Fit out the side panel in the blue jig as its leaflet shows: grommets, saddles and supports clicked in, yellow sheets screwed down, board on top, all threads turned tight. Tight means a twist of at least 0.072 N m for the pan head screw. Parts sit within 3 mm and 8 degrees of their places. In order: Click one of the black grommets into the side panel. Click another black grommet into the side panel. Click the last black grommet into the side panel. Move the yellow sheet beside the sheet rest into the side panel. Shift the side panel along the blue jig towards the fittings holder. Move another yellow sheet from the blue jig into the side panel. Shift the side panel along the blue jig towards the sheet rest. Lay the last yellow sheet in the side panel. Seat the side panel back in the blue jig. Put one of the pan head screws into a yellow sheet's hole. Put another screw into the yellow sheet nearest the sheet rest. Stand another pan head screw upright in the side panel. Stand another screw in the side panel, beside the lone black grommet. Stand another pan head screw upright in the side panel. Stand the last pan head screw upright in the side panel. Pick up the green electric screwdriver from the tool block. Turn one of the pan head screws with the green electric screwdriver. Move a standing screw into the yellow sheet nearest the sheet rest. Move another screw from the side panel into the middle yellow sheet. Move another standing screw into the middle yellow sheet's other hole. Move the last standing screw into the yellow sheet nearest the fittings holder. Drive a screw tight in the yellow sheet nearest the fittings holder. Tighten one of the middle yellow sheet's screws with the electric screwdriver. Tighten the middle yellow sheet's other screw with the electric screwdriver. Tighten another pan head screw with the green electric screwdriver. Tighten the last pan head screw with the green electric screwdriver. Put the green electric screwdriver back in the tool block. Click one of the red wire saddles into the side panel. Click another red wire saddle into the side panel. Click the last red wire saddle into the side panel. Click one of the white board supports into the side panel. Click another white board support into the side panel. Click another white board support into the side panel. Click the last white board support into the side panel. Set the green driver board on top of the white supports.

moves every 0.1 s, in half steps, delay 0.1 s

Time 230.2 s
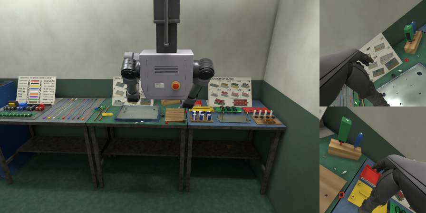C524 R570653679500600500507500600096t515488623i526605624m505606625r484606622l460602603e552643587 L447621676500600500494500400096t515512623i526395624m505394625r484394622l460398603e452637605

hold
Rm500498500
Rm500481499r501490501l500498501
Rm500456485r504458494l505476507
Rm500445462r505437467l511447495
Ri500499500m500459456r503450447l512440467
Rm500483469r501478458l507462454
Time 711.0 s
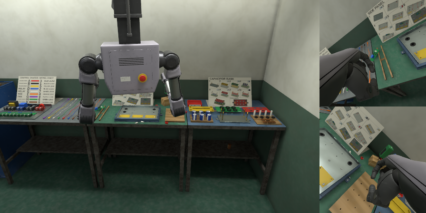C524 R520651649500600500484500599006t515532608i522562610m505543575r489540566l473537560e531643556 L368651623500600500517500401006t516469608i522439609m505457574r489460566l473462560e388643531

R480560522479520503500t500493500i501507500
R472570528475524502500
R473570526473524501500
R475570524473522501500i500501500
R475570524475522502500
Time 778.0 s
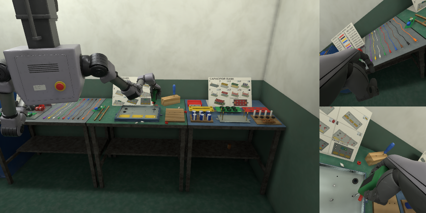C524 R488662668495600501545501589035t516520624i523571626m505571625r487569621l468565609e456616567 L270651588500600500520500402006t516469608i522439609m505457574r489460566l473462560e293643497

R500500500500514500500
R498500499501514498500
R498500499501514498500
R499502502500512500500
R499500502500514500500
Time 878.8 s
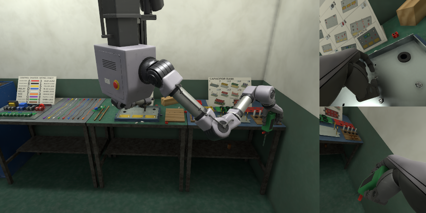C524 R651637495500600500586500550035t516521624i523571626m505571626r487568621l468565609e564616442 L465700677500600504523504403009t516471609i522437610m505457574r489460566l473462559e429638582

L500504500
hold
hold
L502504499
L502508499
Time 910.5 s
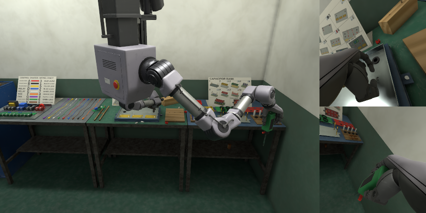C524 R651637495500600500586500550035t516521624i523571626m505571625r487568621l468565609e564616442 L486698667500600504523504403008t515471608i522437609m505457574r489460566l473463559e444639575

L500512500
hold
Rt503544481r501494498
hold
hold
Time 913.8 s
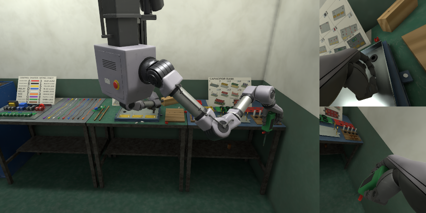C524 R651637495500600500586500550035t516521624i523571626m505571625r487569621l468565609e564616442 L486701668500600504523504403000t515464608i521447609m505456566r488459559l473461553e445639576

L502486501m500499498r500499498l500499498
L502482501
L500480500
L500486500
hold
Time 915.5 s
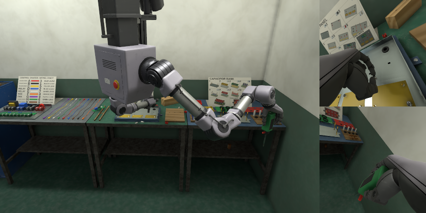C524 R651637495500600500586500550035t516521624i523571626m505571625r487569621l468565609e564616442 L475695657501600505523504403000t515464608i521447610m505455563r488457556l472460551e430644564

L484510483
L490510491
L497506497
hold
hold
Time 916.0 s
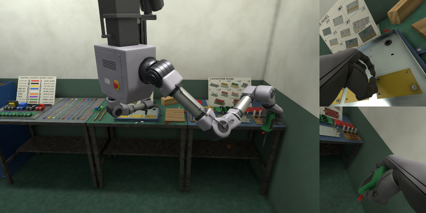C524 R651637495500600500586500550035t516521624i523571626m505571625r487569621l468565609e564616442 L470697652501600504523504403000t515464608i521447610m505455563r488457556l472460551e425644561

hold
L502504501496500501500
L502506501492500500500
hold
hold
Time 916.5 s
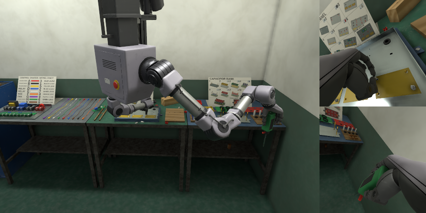C524 R651637495500600500586500550035t516521624i523571626m505571625r487569621l468565609e564616442 L470698652501600501523501403000t515464608i521447610m505455563r488457556l472460551e426644562

hold
hold
L502500501
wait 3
L500502500
L500504500
L500506500
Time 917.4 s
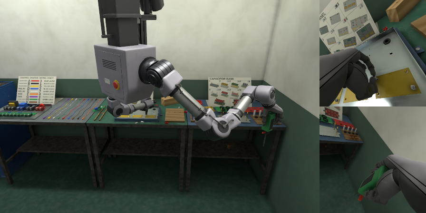C524 R651637495500600500586500550035t516521624i523571626m505571625r487569621l468565609e564616442 L470698652501600501523501403000t515464608i521447610m505455563r488457556l472460551e426644562

L501506498
hold
hold
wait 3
L500502500
L500504500
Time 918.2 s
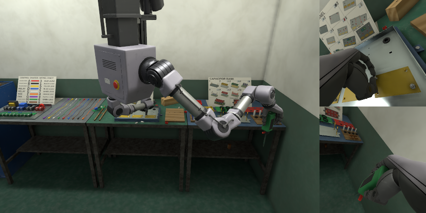C524 R651637495500600500586500550035t516521624i523571626m505571625r487569621l468565609e564616442 L470699652501600501523501403000t515464608i521447610m505455563r488457556l472460551e426644562

hold
hold
hold
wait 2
L500502500
L500500500
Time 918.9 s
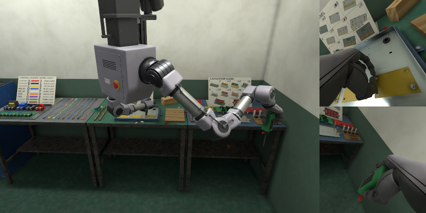C524 R651637495500600500586500550035t516521624i523571626m505571625r487569621l468565609e564616442 L470699652501600501523501403000t515464608i521447610m505455563r488457556l472460551e426644562

hold
L500498500
hold
hold
L501502502
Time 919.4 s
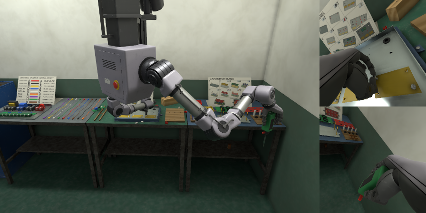C524 R651637495500600500586500550035t516521624i523571626m505571625r487569621l468565609e564616442 L470699652501600501523501403000t515464608i521447610m505455563r488457556l472460551e426644562

hold
L502502501
hold
L500502500
hold
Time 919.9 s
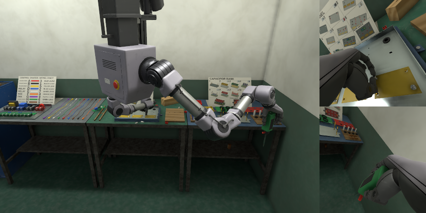C524 R651637495500600500586500550035t516521624i523571626m505571625r487569621l468565609e564616442 L470699652501600501523501403000t515464608i521447610m505455563r488457556l472460551e426644562

L500500500
hold
hold
L502502501
hold
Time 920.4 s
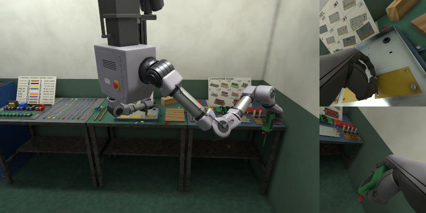C524 R651637495500600500586500550035t516521624i523571626m505571625r487569621l468565609e564616442 L470699652501600501523501403000t515464608i521447610m505455563r488457556l472460551e426644562

L500504500
L500504500
hold
hold
hold
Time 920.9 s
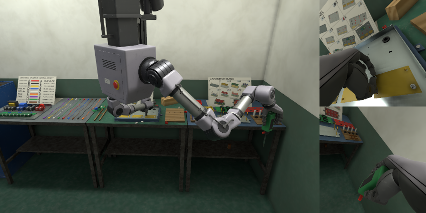C524 R651637495500600500586500550035t516521624i523571626m505571625r487569621l468565609e564616442 L470700652501600501523501403000t515465608i521447610m505455563r488457556l472460551e426644562

hold
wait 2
L501502498t502496498i500504498
Lt501499499i500501499
Lt500501500i500499500
hold
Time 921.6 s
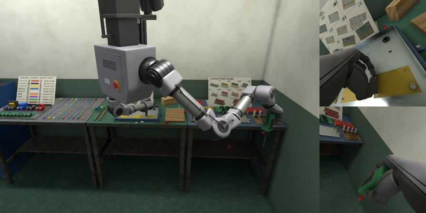C524 R651637495500600500586500550035t516521624i523571626m505571625r487569621l468565609e564616442 L470700652501600501523501403000t515465608i521447610m505455563r488457556l472460551e426644562

Lt500502500i500499500
Li500498500
Lt500504500i501496500
Lt500505500i501492500m500501503r500501503l500501502
Lt500503500m500500506r500502506l500502505
Lt500501500m500500506r500503507l501502506
L502498501t500499500m500500506r500502506
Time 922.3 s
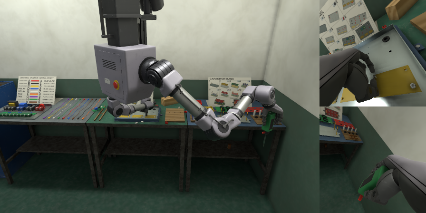C524 R651637495500600500586500550035t516521624i523571626m505571625r487569621l468565609e564616442 L470700652501600501523501403008t515470608i522438610m505455567r488459560l473462555e426644562

L502492501m500501505r500501504l500501503
L502482501t501500500i500499500m500501504l500500502
L500472500t500501500
L500468500r500500501
L500478500m500500501
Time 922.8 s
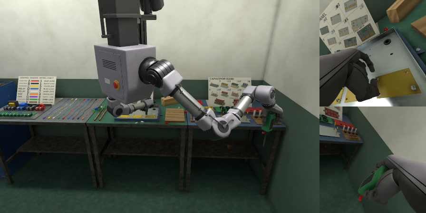C524 R651637495500600500586500550035t516521624i523571626m505571625r487569621l468565609e564616442 L470696652501600501523501403008t515470608i522437610m505456574r489460565l473462559e426644562

hold
hold
L502500501
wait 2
L505478495500508500500
L511454490500516500500
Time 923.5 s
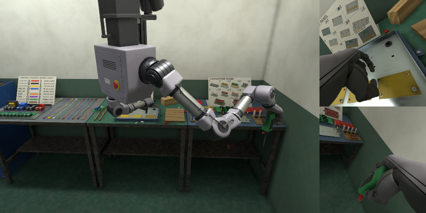C524 R651637495500600500586500550035t516521624i523571626m505571625r487569621l468565609e564616442 L470694652501600501523501403009t515470608i522437610m505456574r489460566l473462559e425644562

L518448486500524500500
L525450482500532500500
L526452478499536502500
L526452478498538501500
L526452480498538499500
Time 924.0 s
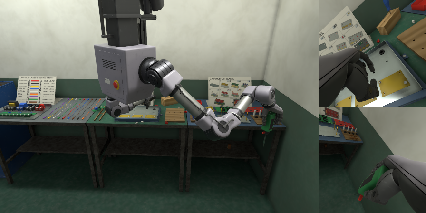C524 R651637495500600500586500550035t516521624i523571626m505571625r487569621l468565609e564616442 L475681648500600501499501400009t515470608i522437610m505456574r489460566l473462559e423644560

L526452480500538500500
L526452480500538500500
L526452480498536499500
L526452480498536499500
L526452478498538499500
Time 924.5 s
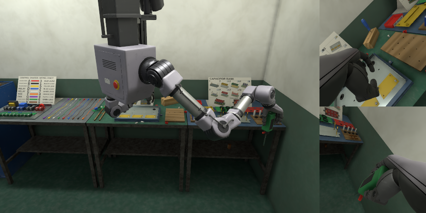C524 R651637495500600500586500550035t516521624i523571626m505571625r487569621l468565609e564616442 L482669642500600501466500406009t515470608i522437610m505456574r489460566l473462559e422644561

L526452478500538500500
L526452480500536500500
L526452480498536499500
L523456481498534499500
L515472489498522499500
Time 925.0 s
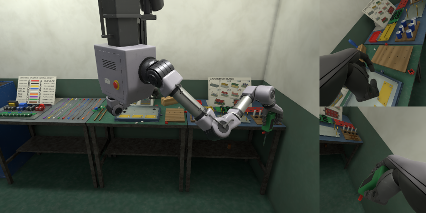C524 R651637495500600500586500550035t516521624i523571626m505571625r487569621l468565609e564616442 L489656636500600501436500423009t515470608i522437610m505456574r489460566l473462559e424643565

hold
hold
hold
B499501502
Rt504544481i498474491m500486495r501494498 B498504509
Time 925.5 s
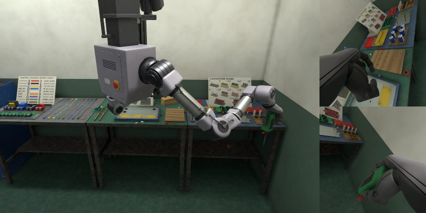C524 R651637495500600500586500550035t516521624i523571626m505571625r487569621l468565609e564616442 L491651634500600500426500433009t515470608i522437610m505456574r489460566l473462559e425643568

B496509518
B494514527
L498500501 B491518536
B489521544
B487525552
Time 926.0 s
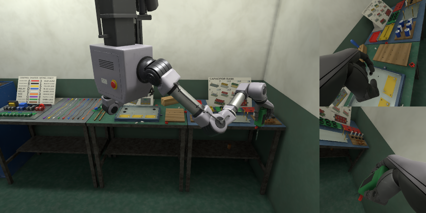C524 R645637513500600500582500557035t516521624i523571626m505571625r487569621l468565609e563616453 L474651639500600500432500427009t515470608i522437610m505456574r489460566l473462559e413643568

B485529559
B483531566
B482533571
B481535573
B480536576
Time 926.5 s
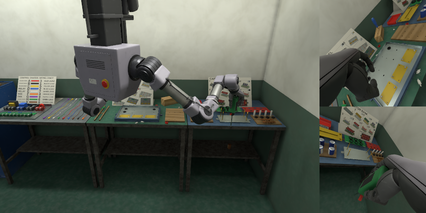C524 R619637561500600500566500575035t516521624i523571626m505571625r487569621l468565609e553616484 L424651644500600500451500413009t515470608i522437610m505456574r489460566l473462559e381643560

B480537578
B479538581
B479538580
B480538579
B481536574
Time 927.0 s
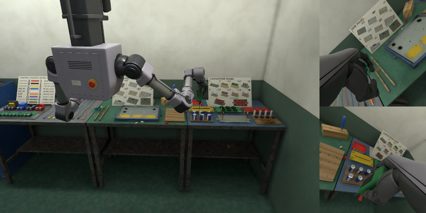C524 R576637607500600500544500590035t516521624i523571626m505571625r487569621l468565609e531616519 L366651635500600500476500403009t515470608i522437610m505456574r489460566l473462559e344643540

B482533571
B483531566
B484530562
B486526554
B488523548
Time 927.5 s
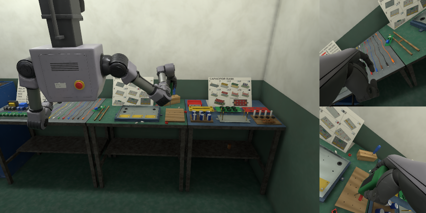C524 R521637641500600500518500598035t516521624i523571626m505571625r487569621l468565609e503616542 L312651610500600500504500400009t515470608i522437610m505456574r489460566l473462559e317643513

B490519540
B493515531
B495511523
B497506514
hold
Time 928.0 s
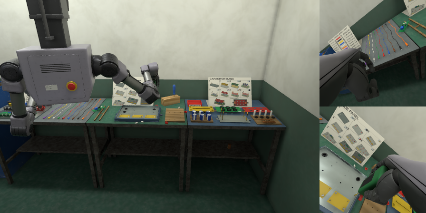C524 R485637653500600500501500600035t516521624i523571626m505571625r487569621l468565609e486616552 L283651588500600500520500402009t515470608i522437610m505456574r489460566l473462559e306643497

hold
hold
hold
hold
hold
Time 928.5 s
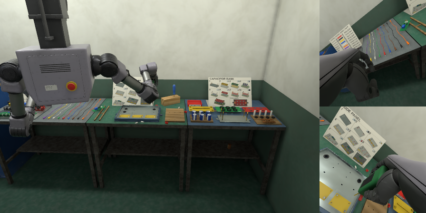C524 R484637653500600500500500600035t516521624i523571626m505571625r487569621l468565609e486616552 L282651587500600500521500402009t515470608i522437610m505456574r489460566l473462559e306643496

R497528481500504500500
R494558461500506500500
R492572452500506500500
R494566459500506500500
R494554474500506500500
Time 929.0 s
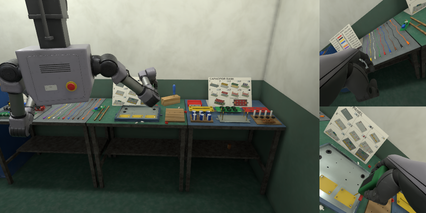C524 R482648646500600500504500600035t515521624i523571626m505571625r487569621l468565609e488619543 L282651586500600499521499402009t515470608i522437610m505456574r489460566l473462559e306643496

R497544487
R500526494
R501508498
hold
hold
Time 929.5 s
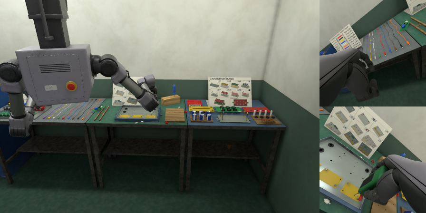C524 R482658642500600500507500600035t515521624i523571626m505571625r487569621l468565609e487623537 L282651587500600500521500402009t515470608i522437610m505456574r489460566l473462559e306643496

R512498501
R523498500
R527498501
R525500500
R515504500
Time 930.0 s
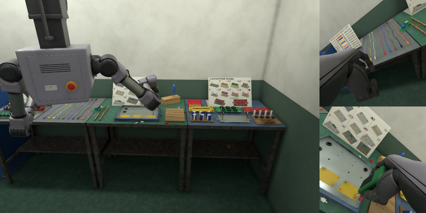C524 R485658642500600500507500600035t515521624i523571626m505571625r487569621l468565609e489621537 L282651587500600500521500402009t515470608i522437610m505456574r489460566l473462559e306643496

R508506500
hold
R500500500
R498498499501500498500
hold
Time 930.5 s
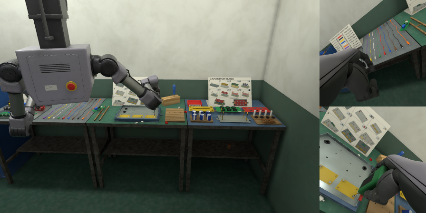C524 R488659642500600500507500600035t515521624i523571626m505571625r487569621l468565609e490620537 L282651587500600500521500402009t515470608i522437610m505456574r489460566l473462559e306643496

Rt506544481r500495499
R499498502
R500502500
R500508500
R499510498
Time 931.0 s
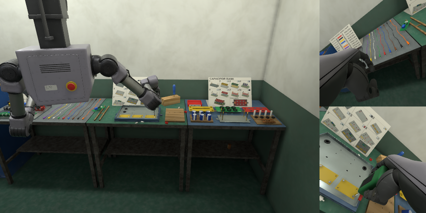C524 R487660642501600500507500600035t516521624i523571626m505571625r487569621l468565609e490621536 L282651587500600500521500402009t515470608i522437610m505456574r489460566l473462559e306643496

R498510499500502500500
R499510498
R499510496
hold
R499510496
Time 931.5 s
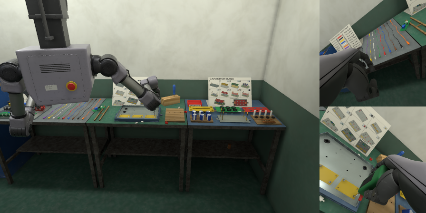C524 R487660642501600500507500600035t516521624i523571626m505571625r487569621l468565609e489621536 L282651587500600500521500402009t515470608i522437610m505456574r489460566l473462559e306643496

R499510496500502500500
hold
R499510496
hold
R503510497499502502500
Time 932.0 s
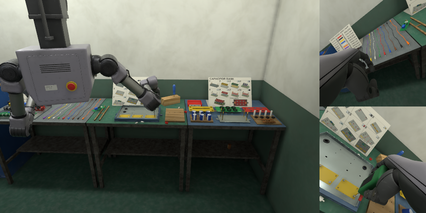C524 R487660642501600501508499600035t516521624i523571626m505571625r487569621l468565609e489622536 L283651587500600500521500402009t515470608i522437610m505456574r489460566l473462559e306643496

hold
R501510496
hold
R499510498498502499500
R499510498
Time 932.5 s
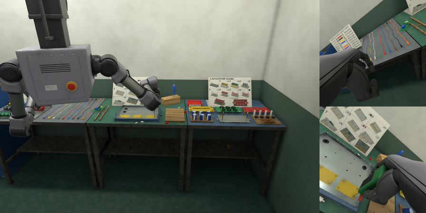C524 R487661642500600501509499600035t516521624i523571626m505571625r487569621l468565609e489621536 L282651587500600500521500402009t515470608i522437610m505456574r489460566l473462559e306643496

hold
Rt504544482r501494499
R499512496500502500500
hold
R499510496
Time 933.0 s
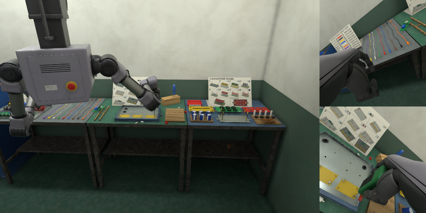C524 R487661642501600500510500600035t516521624i523571626m505571625r487569621l468565609e488622536 L283651587500600500521500402009t515470608i522437610m505456574r489460566l473462559e306643496

hold
R503510497499502502500
hold
hold
hold
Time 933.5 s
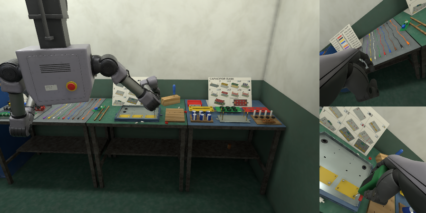C524 R487661642500600500511500599035t516521624i523571626m505571625r487569621l468565609e489622536 L283651587500600500521500402009t515470608i522437610m505456574r489460566l473462559e306643496

R500510494500502500500
hold
hold
R498510499498502499500
hold
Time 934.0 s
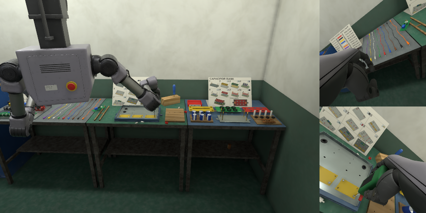C524 R487661642500600501511499599035t516521624i523571626m505571625r487569621l468565609e489622536 L283651587500600500521500402009t515470608i522437610m505456574r489460566l473462559e306643496

R499510498
hold
R501512496
R499512496500502500500
hold
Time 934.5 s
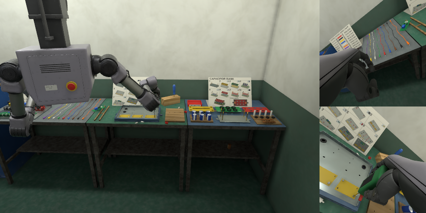C524 R487661642501600500512500599035t516521624i523571626m505571625r487569621l468565609e488622537 L283651587500600500521500402009t515470608i522437610m505456574r489460566l473462559e306643496

hold
R501510496499502502500
hold
R501512496
hold
